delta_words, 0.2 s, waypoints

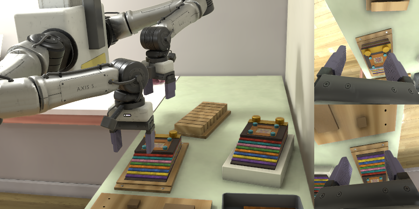R -80 379 876, 0 100 0, -97 0 23, 70. L -16 352 1229, 0 100 0, 77 0 -64, 80. Base. Camera 524, -2 30 95, 100 6 0

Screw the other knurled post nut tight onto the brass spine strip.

done
